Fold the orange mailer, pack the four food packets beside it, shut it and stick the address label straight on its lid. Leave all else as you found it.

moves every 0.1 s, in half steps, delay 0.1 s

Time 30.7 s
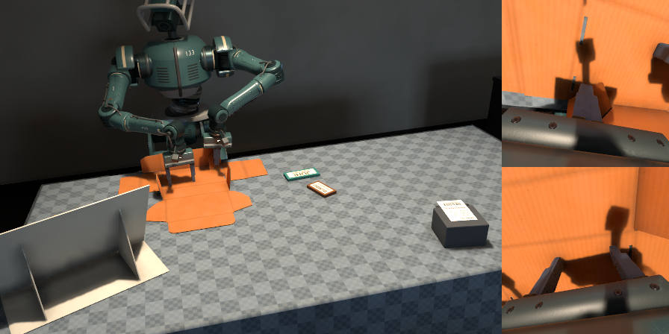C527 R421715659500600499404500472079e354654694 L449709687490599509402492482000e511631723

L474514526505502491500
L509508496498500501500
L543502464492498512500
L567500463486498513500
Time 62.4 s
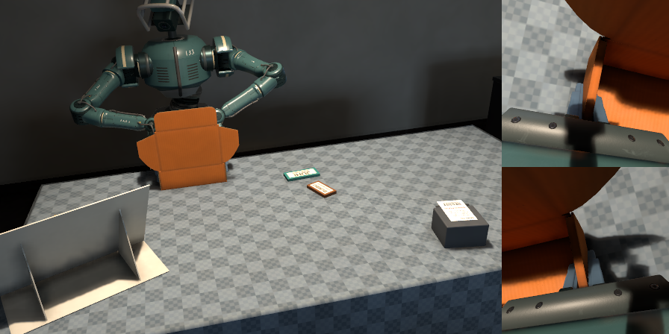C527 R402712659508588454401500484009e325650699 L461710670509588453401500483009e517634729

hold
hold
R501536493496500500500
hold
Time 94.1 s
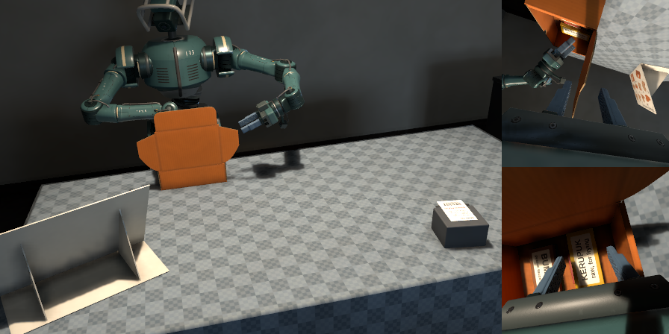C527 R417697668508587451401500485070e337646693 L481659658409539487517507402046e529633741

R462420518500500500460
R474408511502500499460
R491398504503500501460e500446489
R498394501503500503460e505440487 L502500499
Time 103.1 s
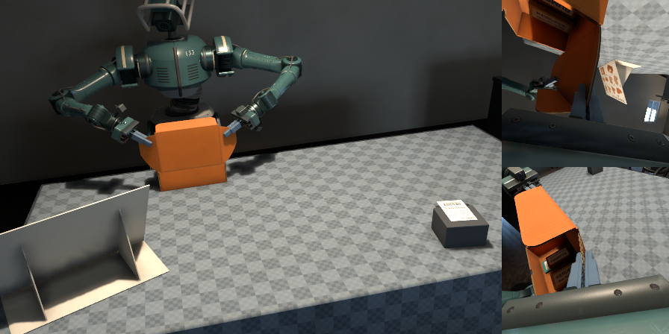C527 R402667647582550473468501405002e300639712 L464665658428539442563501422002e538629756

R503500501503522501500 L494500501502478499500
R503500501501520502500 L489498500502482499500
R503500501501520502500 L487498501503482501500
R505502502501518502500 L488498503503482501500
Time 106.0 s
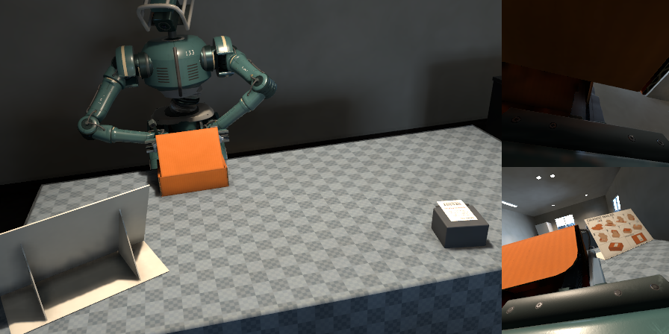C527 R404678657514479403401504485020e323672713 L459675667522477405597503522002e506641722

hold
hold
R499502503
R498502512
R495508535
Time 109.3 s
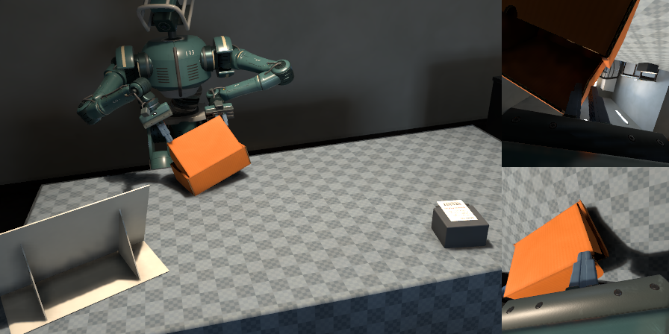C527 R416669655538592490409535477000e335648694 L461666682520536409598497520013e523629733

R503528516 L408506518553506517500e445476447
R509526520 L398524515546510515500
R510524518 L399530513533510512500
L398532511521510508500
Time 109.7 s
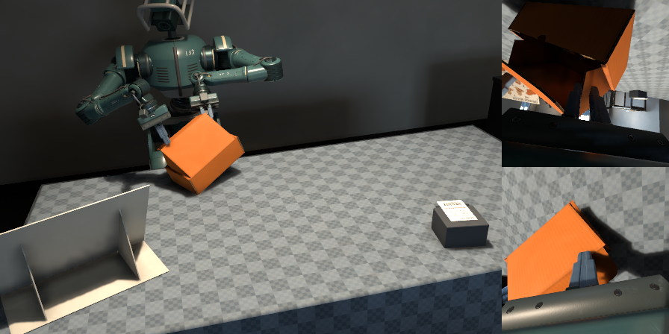C527 R415672657536593489408533478000e333650696 L445668686518566427598498522016e508627721

R506512508 L407534507
R499512507 L447548488502506506494
R498514510 L487560469
R498514512 L506556463
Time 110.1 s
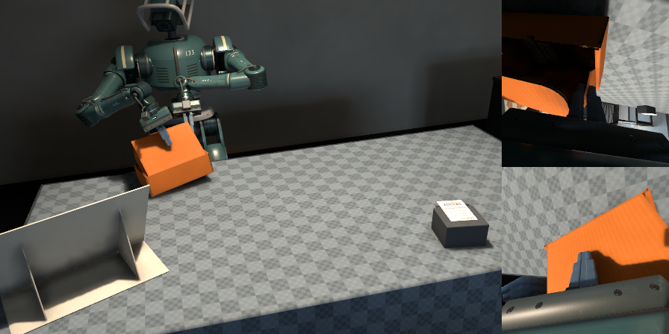C527 R415674659537592490409534477000e333651696 L430677684513571431598500519005e499633717

R498516512 L507548466
R496518510 L506538478499502494500
R497522512 L505538487
R497526512 L506536493
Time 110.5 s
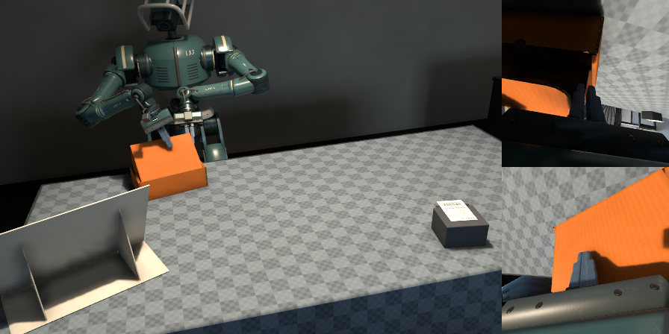C527 R415678661537592489409534478000e331653698 L430684679510569428599503517005e500637718

R496530517 L506530498
R496536517 L503522503
R499542518 L504512509
R499550518 L502490525
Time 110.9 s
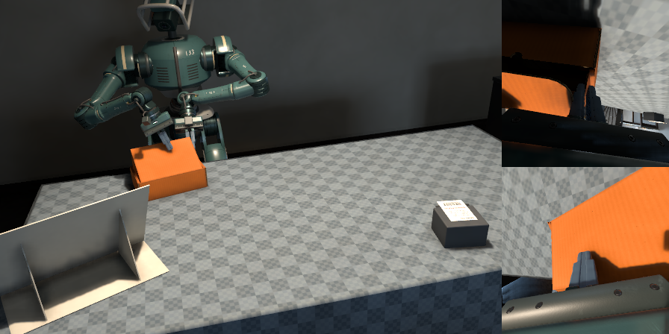C527 R414681663538592488409535477000e329655700 L430689680510569429599502516005e499639718

R497558519 L501466539505490502500
R494568511 L517448530506460525500
R490578507 L539438516508428549500
R483588507 L557436506508412560494e541500520
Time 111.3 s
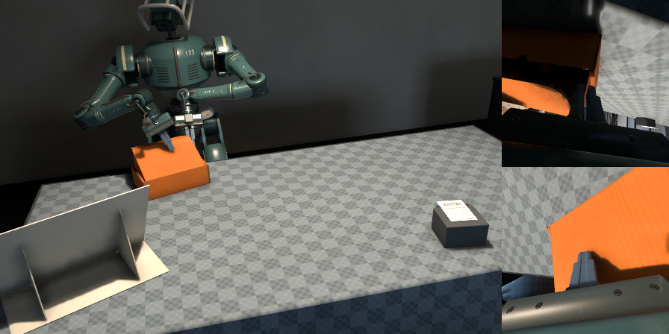C527 R416682666542590487411539476000e328657701 L431686687511575435594514532006e501642720

R499502498500500500510 L497504497499506494500e498496496
R506484499500498496505 L475522491492544466500
R507474497497498497500
hold
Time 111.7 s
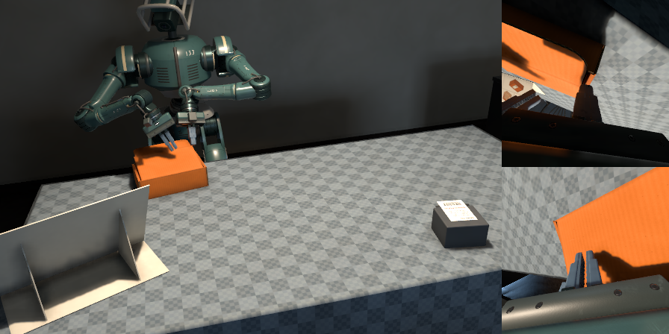C527 R417682666545589488412541476004e328658701 L431686687510577436592518536000e501642720

hold
hold
L500500500
hold
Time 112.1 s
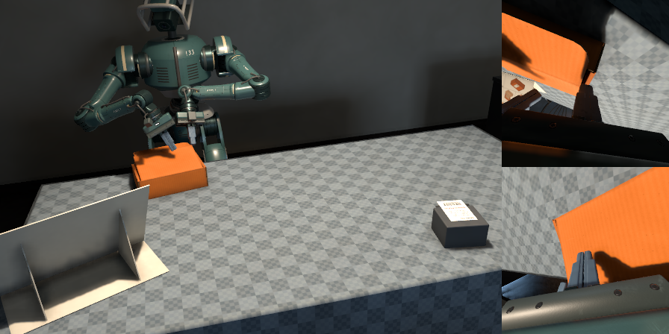C527 R417682666544589487412540476000e328658701 L431686687510577436592517536000e501642720

hold
R497466508489500509500 L518492512
R493432520479500518500 L535486522499502503530
R491430541476498521500 L530490524493508520500
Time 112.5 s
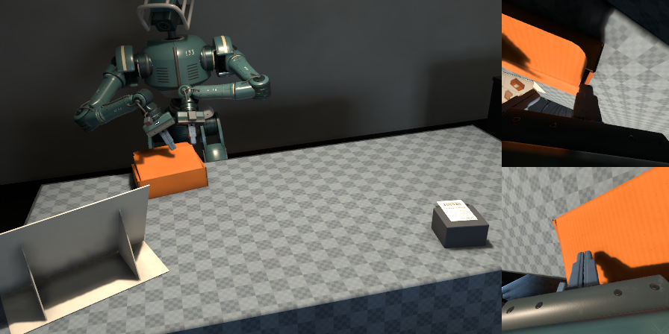C527 R417677667540590482410535473000e329654699 L434685688510577436592518536000e505641722

R485446556474498522500 L514496522490514539500
R480466570474498522500 L508498523488516549500
R478478577476498519500e499464487 L507498521486518549500
R478486581476498521500e502438480 L503500523485520547500
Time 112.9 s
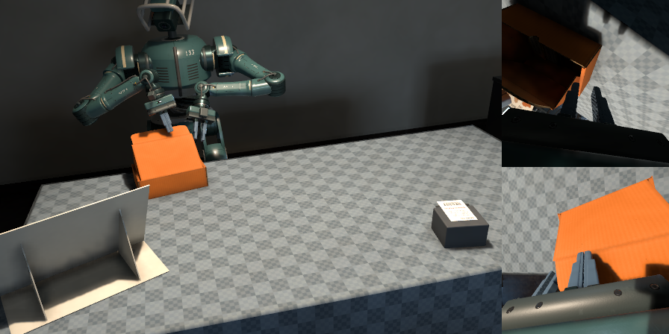C527 R413667680526590465407514467000e330647696 L437684693482570431585546524030e525644740

R477490575478498520500e512428477 L501502523487518547500
R485494547486500513500e508452483 L496506521488518549500
L490508517486520549500
L484510513485520547500
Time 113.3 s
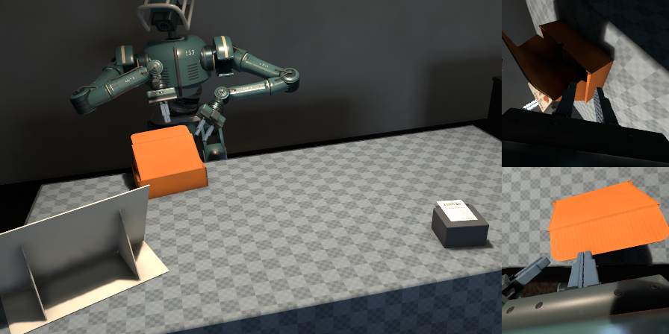C527 R409664692517586452406500465000e332636693 L437684698450550429565575507030e536648762

L482510510485518547500
L484510509489516540500
L486510508491514530500
L484506504491512525500
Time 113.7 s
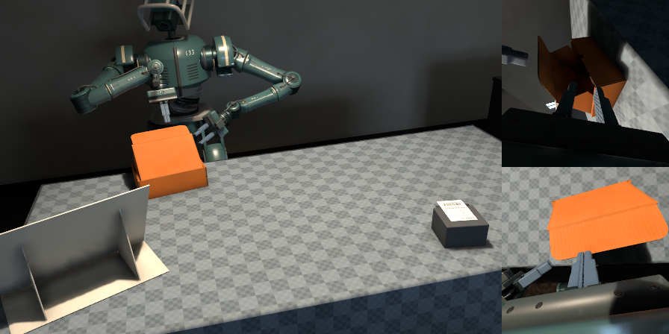C527 R409664692517586453406500465000e332636693 L434686700429524433539592492030e535659776

L486508504493512525500
L487510505494512527500
L489512505493510529500
L493510503492508527500
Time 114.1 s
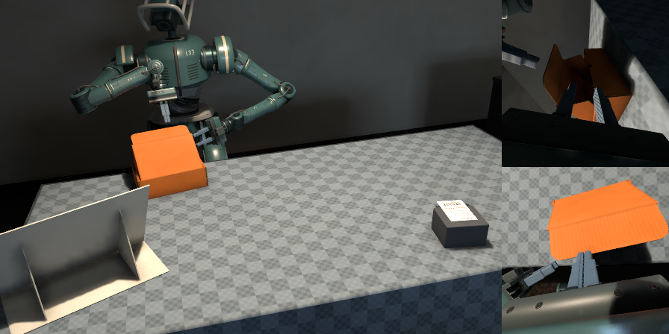C527 R409664692517587453406500465000e332636693 L431688701421505439518597484030e523677791

L496504502494506518500
L500500500498502505500
hold
hold
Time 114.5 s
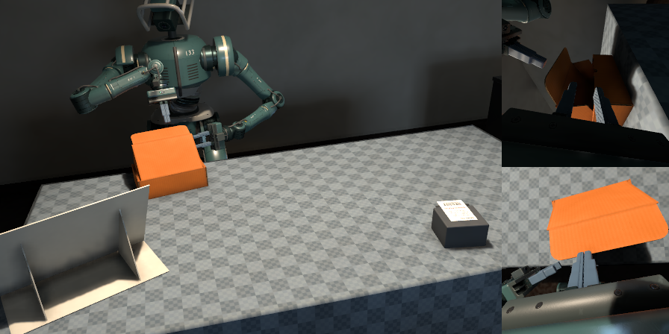C527 R409664692517587453406500465000e332636693 L430689701419495442508598481030e517682795

hold
hold
L497498499
hold
hold
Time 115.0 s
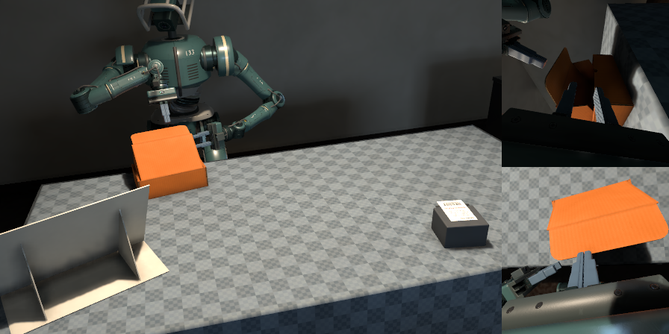C527 R409664692517587453406500465000e332636693 L430689701419495442508598481030e517682795

L502496499503502501504
L508474492513510505500
L515450485525518509500
L517440478531520511500
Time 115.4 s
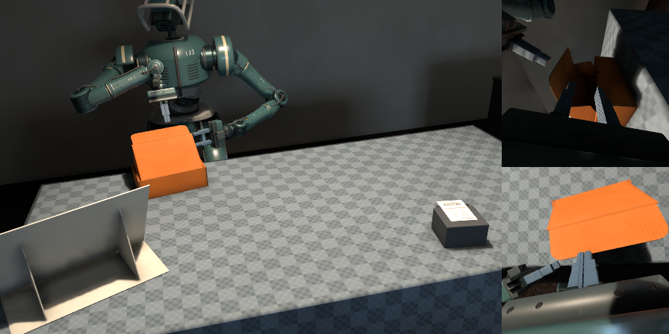C527 R409664692517587453406500465000e332636693 L432683699415497448503599490034e524676788

L511440474533522510500
L501442467533524510500
L493448464531520511500
L477468471518512507500
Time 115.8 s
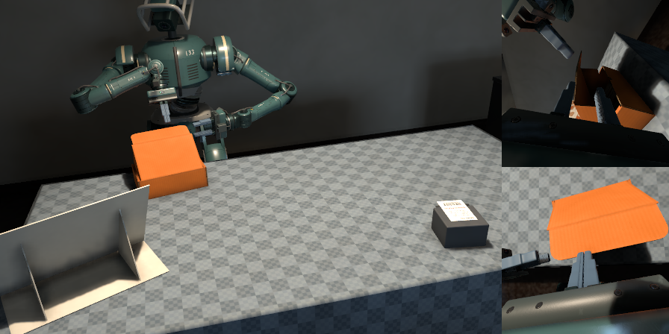C527 R409664692517587453406499465000e332636693 L432671692407500462495599514034e531665772

L461488480
L458498483
L463500485
L479500492
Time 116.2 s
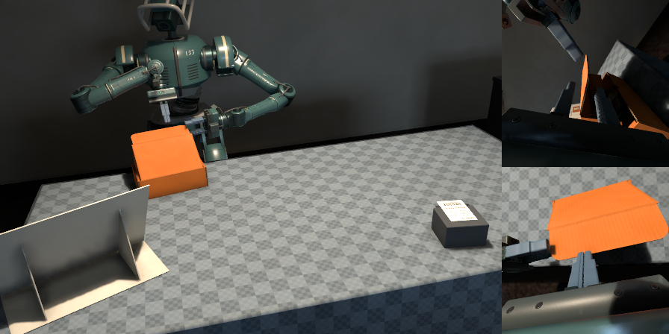C527 R409664692517587453406500465000e332636693 L424669688407500464494598516034e527666763

L493500499
hold
hold
L500502500
hold
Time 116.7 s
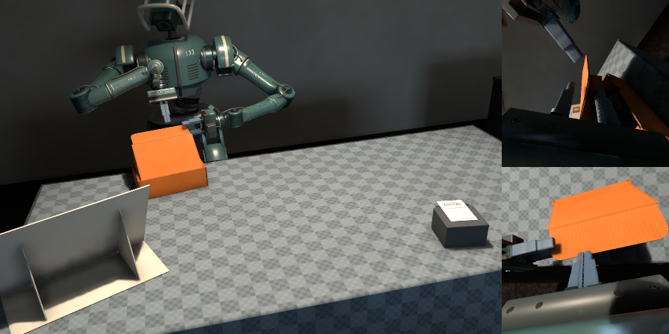C527 R409664692517587453406500465000e332636693 L423669688407500464494599516034e527666762

L500500500500500500466
hold
hold
hold
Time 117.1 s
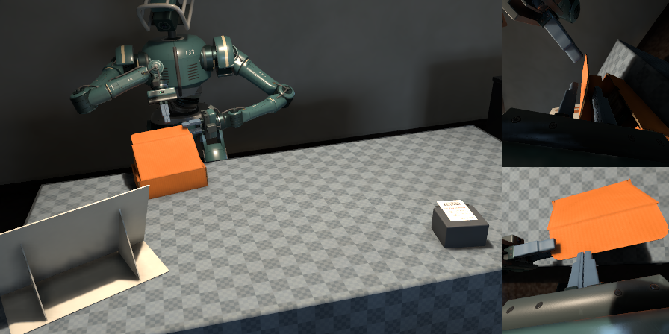C527 R409664692517587453406500465000e332636693 L423669688407500464494599516017e527666762

hold
hold
hold
hold
